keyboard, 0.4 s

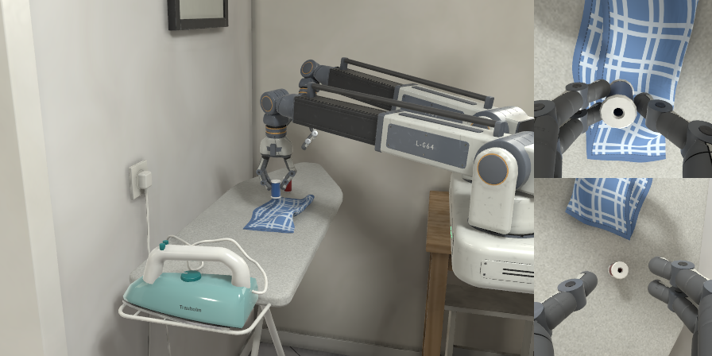R 90 408 1835, -25 88 -39, -97 -24 8, 45, tips 0 -32 146, 12 31 147, -12 30 147. L 28 481 1614, 2 100 10, 96 1 -27, 21, tips 0 18 145, 12 -19 147, -12 -21 146. Camera 1451, 0 28 96, 100 0 0

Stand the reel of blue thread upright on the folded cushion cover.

L> d1 f22 w15 x15
